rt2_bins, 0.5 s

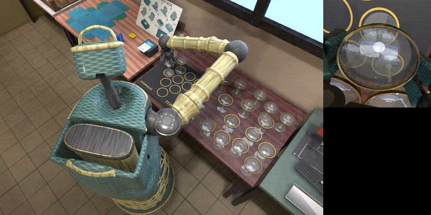R 716 -100 112, 14 -9 -99, 54 84 0, 90. Base. Camera -377 -320 1279, 51 14 -85, 21 -98 -3

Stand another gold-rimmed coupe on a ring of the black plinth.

0 128 128 127 128 128 128 0 128 128 128
